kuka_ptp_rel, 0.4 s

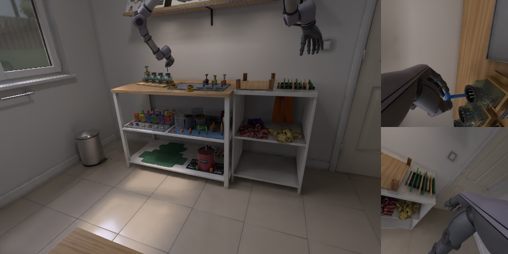R joints -42 68 107 27 -23 42, 354 -517 1131, 0 0 -100, 100 0 0, 96, tips 15 -12 123, 26 105 124, 5 106 125, -16 106 122, -40 102 103. L joints -45 38 80 -67 -38 83, 184 619 1039, -4 74 -67, -99 -14 -10, 17, tips 15 -31 125, 22 -64 125, 5 -61 125, -12 -42 57, -28 -39 52. Torso joints 784. Base. Camera -876 -1039 1206, 57 73 -37, 78 -63 -6

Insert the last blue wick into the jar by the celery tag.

R: PTP_REL {A1 -0.06, A2 0.01, A3 0.01, A4 -0.08, A5 0.03, A6 0.08}
L: PTP_REL {A1 5.62, A2 -3.68, A3 -9.87, A4 -12.30, A5 2.31, A6 9.76}
L: GRIP(1.8)
L: SET_thumb({thumb_x 0.5, thumb_y 2.1, thumb_z 0.7})
L: SET_index({index_x 0.0, index_y -1.6, index_z 0.1})
L: SET_ring({ring_x -0.2, ring_y -0.4, ring_z 1.8})
L: SET_little({little_x -0.3, little_y -0.3, little_z 1.9})
